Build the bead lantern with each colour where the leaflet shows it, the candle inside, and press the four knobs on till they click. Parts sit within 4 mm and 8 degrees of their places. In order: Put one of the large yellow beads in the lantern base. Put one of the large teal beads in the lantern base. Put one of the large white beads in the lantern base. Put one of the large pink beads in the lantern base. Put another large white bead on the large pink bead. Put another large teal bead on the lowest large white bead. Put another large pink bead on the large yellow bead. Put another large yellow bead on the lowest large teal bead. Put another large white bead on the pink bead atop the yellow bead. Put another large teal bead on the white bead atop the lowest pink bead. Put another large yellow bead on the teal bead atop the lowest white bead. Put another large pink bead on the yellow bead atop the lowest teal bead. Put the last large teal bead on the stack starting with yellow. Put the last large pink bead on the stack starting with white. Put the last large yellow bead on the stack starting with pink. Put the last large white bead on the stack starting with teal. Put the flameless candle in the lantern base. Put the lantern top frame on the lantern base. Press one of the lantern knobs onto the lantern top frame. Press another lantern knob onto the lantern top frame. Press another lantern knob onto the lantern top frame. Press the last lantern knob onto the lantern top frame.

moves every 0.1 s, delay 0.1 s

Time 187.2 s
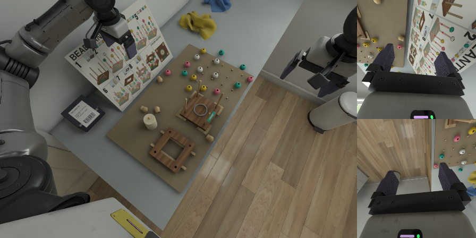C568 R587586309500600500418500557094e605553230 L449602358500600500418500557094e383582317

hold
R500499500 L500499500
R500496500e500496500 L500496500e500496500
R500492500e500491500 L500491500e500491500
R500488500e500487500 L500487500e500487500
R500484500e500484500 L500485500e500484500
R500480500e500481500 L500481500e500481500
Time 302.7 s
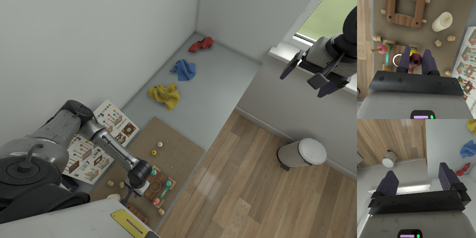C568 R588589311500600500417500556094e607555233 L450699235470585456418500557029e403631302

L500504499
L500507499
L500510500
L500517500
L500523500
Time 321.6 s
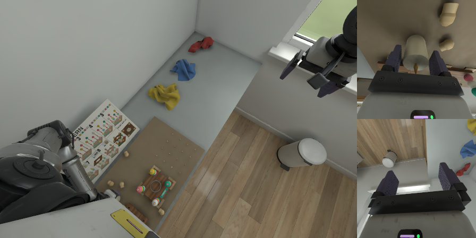C568 R588589311500600500417500556094e607555233 L414729225500600500556500583059e386634284

hold
hold
hold
L502493500
L507484502500500500490e500495507
L515472505e500492512
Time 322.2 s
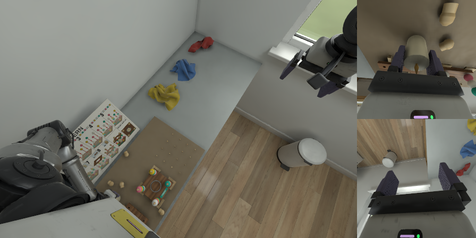C568 R587589311500600500417500556094e607555233 L414727225500600500556500583049e385633285

L524463507e500491514
L531458509e503492514
L536456510
L538455511
L538456511
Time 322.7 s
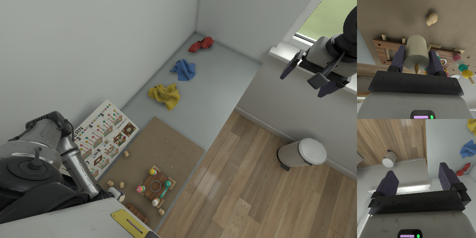C568 R588589311500600500417500556094e607555233 L430705229500600500556500583049e387629293

L540459511500501500500
L543464512e528509512
L546474513e536512512
L547486514
L542506512
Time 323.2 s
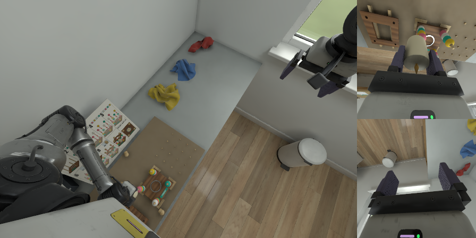C568 R588589311500600500417500556094e607555233 L452687236500600500557500582049e402633299

L534525510
L524541507
L516551504
L511553502e514511492
L509549503
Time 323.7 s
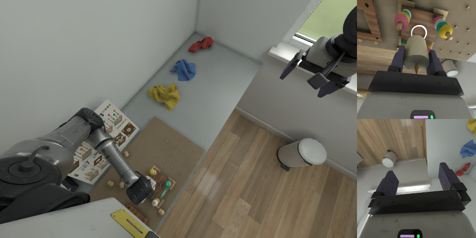C568 R587589311500600500417500556094e607555233 L466703240500600500557500582049e411639297

L507537503
L503523501
L501510500
hold
L500500500
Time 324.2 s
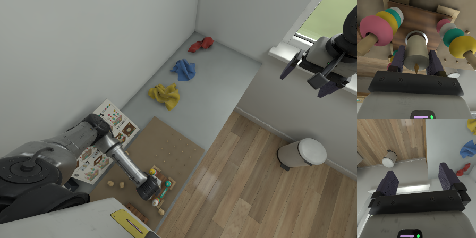C568 R587589311500600500417500556094e607555233 L470720241500600500557500582049e416642294

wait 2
L500503500
L500506500
L500507500
L500507500500500500513
L500505500
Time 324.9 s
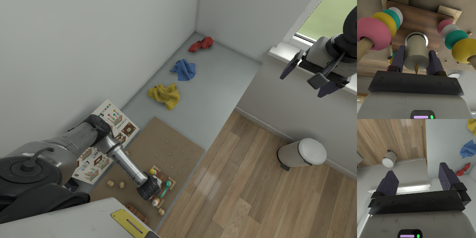C568 R588589311500600500417500556094e607555233 L470723241500600500557500582049e416643293

L500503500
hold
L500501500
hold
hold
hold
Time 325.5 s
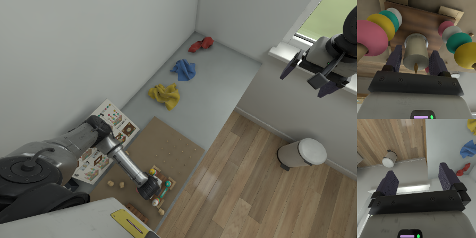C568 R588589311500600500417500556094e607555233 L470724241500600500557500582062e417644293

hold
L500492499500500500483
L499483498
L497471497
L494463492e494493507
L488468483
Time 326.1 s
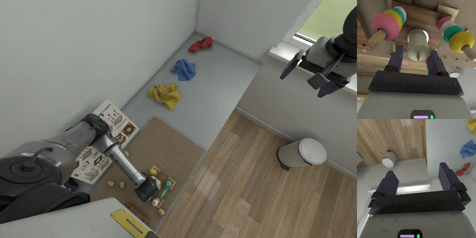C568 R587589311500600500417500556094e607555233 L469715239500600500557500582052e415642294

L482482475
L476503467
L474520464
L474530463
L474533464e496514473
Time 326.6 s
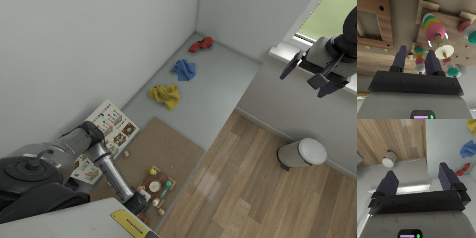C568 R588589311500600500417500556094e607555233 L457714224500600500557500582045e409645287

L476532466
L478529470
L483522477
L490514486
L496506494
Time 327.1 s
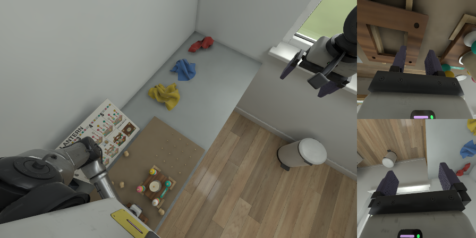C568 R587589311500600500417500556094e607555233 L446729208500600500557500582045e407651273

hold
hold
hold
L501505500
L501510500
L501512499
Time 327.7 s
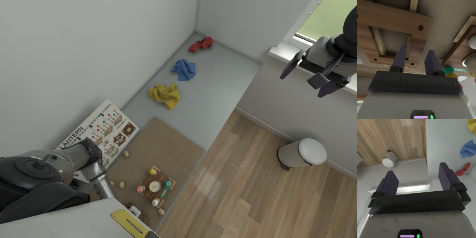C568 R587589311500600500417500556094e607555233 L446731207500600500557500582045e407651271

L500511500500500500479
L500508500
L500504500
L500502500
hold
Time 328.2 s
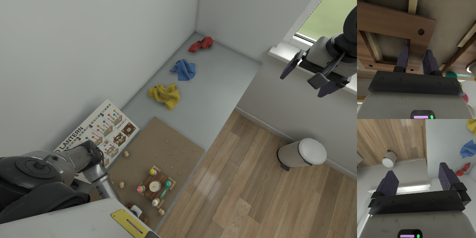C568 R588589311500600500417500556094e607555233 L446735207500600500557500582032e408652270

hold
hold
L500501500500500500490
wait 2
L501493500e502499504
L502483502
L505470508
L508460513
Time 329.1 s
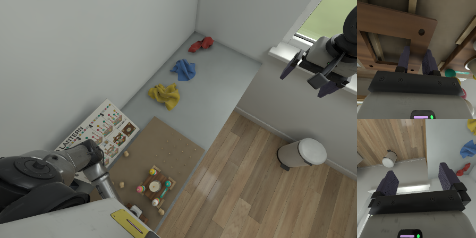C568 R588589311500600500417500556094e607555233 L446732207500600500557500582031e408652271

L513455520
L517455524e501489525
L519456526e505489525
L520457527e505489523
L521466530e507489523
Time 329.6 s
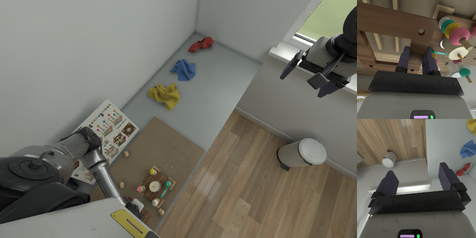C568 R588589311500600500417500556094e607555233 L454708218500600500557500582031e407646283

L524478534
L528491539
L530501543
L530506543
L529507540e515488521
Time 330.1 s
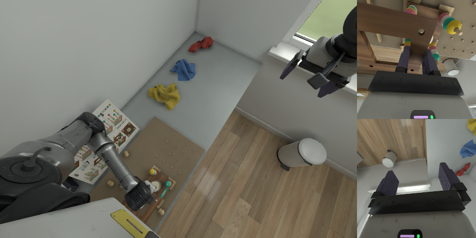C568 R588589311500600500417500556094e607555233 L467699237500600500557500582031e412640296

L522505530e513490516
L514503520
L506502509
hold
hold
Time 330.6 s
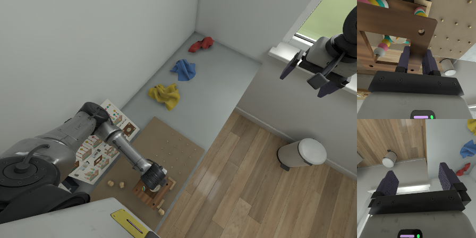C568 R587589311500600500417500556094e607555233 L477701252500600500557500582031e417635303

L500499499500501500500
hold
L500500500
L499501500
L499503500
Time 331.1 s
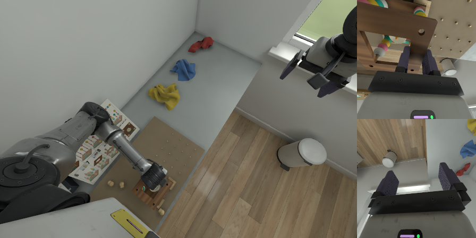C568 R587589311500600500417500556094e607555233 L477701252500600500558500582031e417635303

L500505500
L500506500
L500507500
L500508500
L500509500
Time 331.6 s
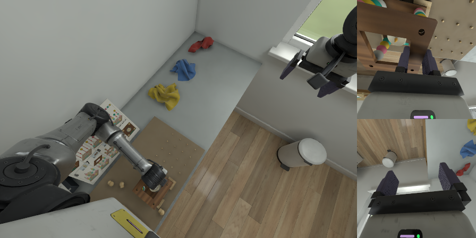C568 R587589311500600500417500556094e607555233 L477705252500600500558500582031e417636302

L500509500500500500511
L500507500
L500504499
hold
L500501500
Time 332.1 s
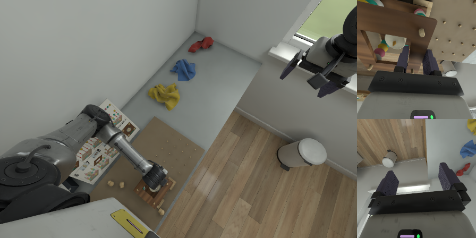C568 R588589311500600500417500556094e607555233 L477708251500600500558500582039e417637301

hold
hold
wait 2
L496493499500499500497
L489486499
L475481497501499501500
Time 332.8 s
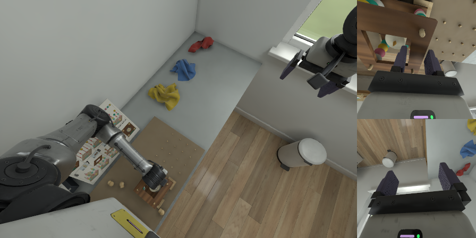C568 R588589311500600500417500556094e607555233 L476706251500600500557500582042e415636302

L462480495501498502500
L452487494502497503500
L446497494502496503500
L445509492502497503500e463485493
L446519493502497503500e468487492
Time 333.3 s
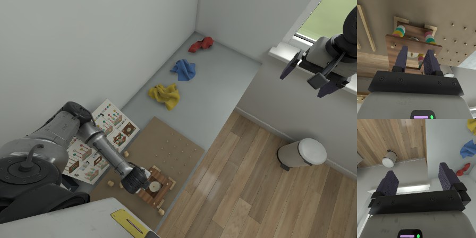C568 R588589311500600500417500556094e607555233 L456700249496600502553500585039e399630300

L449528493501497502500e473490490
L450533494501497502500
L451534494501497503500
L452534494502497503500
L454533494502497502500
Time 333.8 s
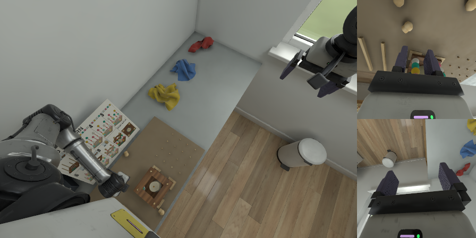C568 R588589311500600500417500556094e607555233 L427715245491600505548500588039e385626295

L457530494501497502500
L468522496
L480514497500499501500
L491506499
hold
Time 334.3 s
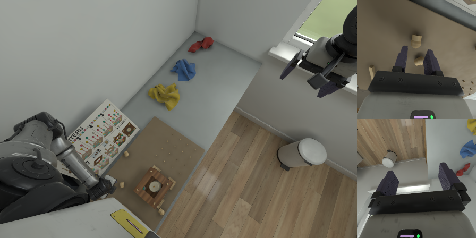C568 R588589311500600500417500556094e607555233 L408729242488599506545500589039e381627288

hold
hold
L501508500
L501515500
L502517500e510511498
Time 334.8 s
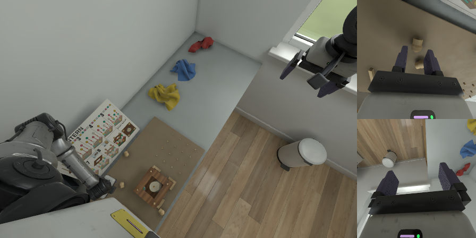C568 R588589311500600500417500556094e607555233 L407732242488599506545500589039e381627288

L500515500500500500479
L500511500
L500506500
L500503501
hold
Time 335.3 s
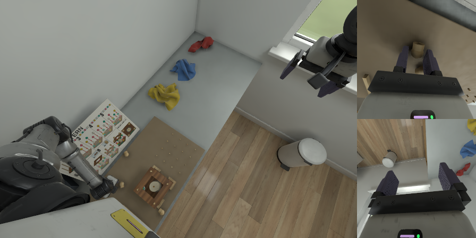C568 R588589311500600500417500556094e607555233 L407738243488599506545500589027e384631286

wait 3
L500500499500501500492
hold
L500500500
hold
L500498500
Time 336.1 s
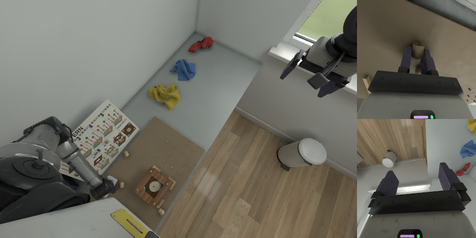C568 R587589311500600500417500556094e607555233 L407738242488599506546500589024e384631286

L500491500
L501482500500499500500
L507470498498496496500
L516462494496491491500
L528462490495485485500
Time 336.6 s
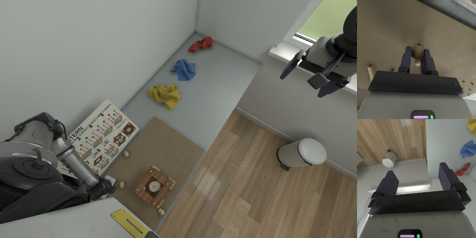C568 R588589311500600500417500556094e607555233 L410728241492600504541500591024e381627288

L540466486493480478500e485484499
L547468484494477474500e486490492
L549469485496475472500e485496484
L549470484498474470500e487504477
L549471485501474470500
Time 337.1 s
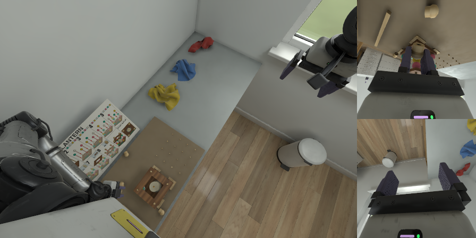C568 R587589311500600500417500556094e607555233 L435708234540592502497499600024e371620283

L549473486504475471500
L549477487507475471500
L548482488510474472500e513535454
L546485488512474473500e522539451
L544490489514475475500
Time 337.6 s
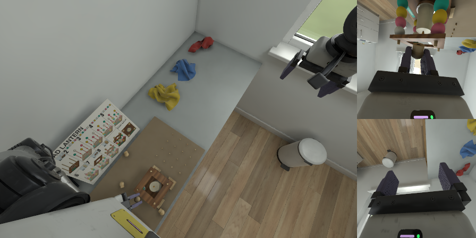C568 R588589311500600500417500556094e607555233 L461696228571558541450499587024e375636261

L538495490514478479500
L528498492511483485500
L518500495508489491500
L508501497504495496500
hold
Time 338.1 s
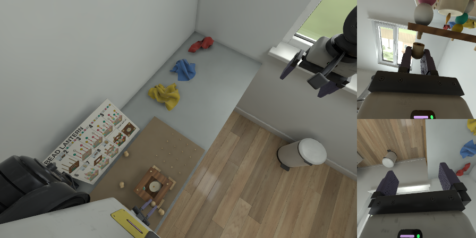C568 R588589311500600500417500556094e607555233 L474695224567530568428500570024e388648242

L499500501500500500500
hold
L500500500501500500490
L500501500502500499500
L500501499504500498500
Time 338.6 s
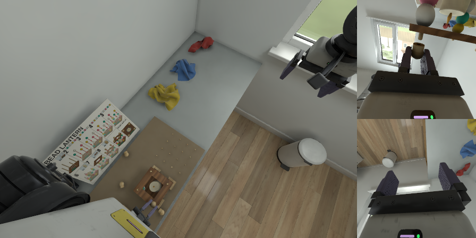C568 R587589311500600500417500556094e607555233 L474695224567529569428499570024e388648242

L500502500
L500504500
L500506500
L500507500
L500507500
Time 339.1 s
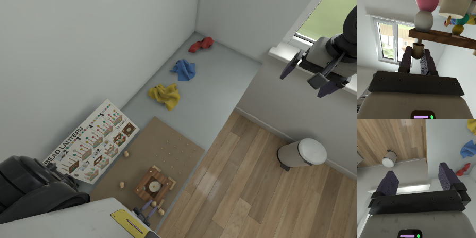C568 R588589311500600500417500556094e607555233 L474697224567526569428498570024e389649241

L500507500
L500506500
L500506500
L500506500
L500507500
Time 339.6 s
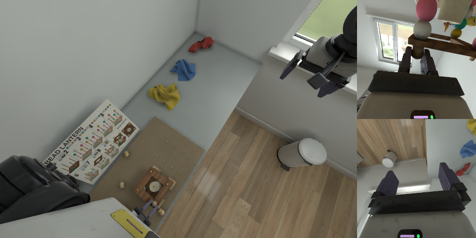C568 R587589311500600500417500556094e607555233 L474700224567525570428499570024e391649241

L500507500
hold
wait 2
L500503500
L500502500
L500501500
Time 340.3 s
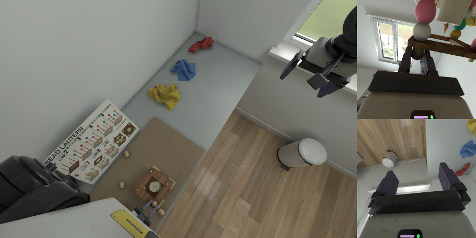C568 R587589311500600500417500556094e607555233 L474700224567525570428499570024e391650240

L500499500
hold
hold
hold
L500500500500500500512
hold
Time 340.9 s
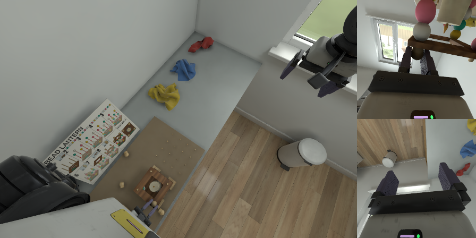C568 R588589311500600500417500556094e607555233 L474700224567526569428499570024e390649241

hold
L500501500
hold
L500500500
hold
hold
